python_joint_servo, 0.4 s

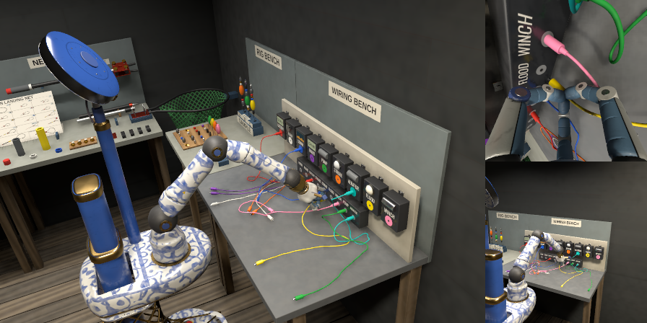R joints 1 39 -11 90 61 28 127, 715 -28 865, 59 21 -78, -81 15 -57, 1, tips 0 -9 130, 8 1 134, -8 1 134. Torso joints 440. Base. Camera -45 -1334 1930, 28 83 -49, 92 -37 -10
arm.servo_j([0.019, 0.689, -0.200, 1.579, 1.072, 0.480, 2.212])
arm.gripper.move(0.001)
arm.move_thumb(0.000, -0.009, 0.130)
arm.move_index(0.008, 0.001, 0.134)
arm.move_middle(-0.008, 0.001, 0.134)
torso.move(0.440)
base.move(0.000, 0.000, 0.000)

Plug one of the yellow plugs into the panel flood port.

arm.servo_j([0.024, 0.694, -0.193, 1.575, 1.075, 0.474, 2.204])
arm.move_thumb(0.000, -0.003, 0.127)
arm.move_index(-0.010, -0.005, 0.120)
arm.move_middle(0.010, -0.005, 0.121)
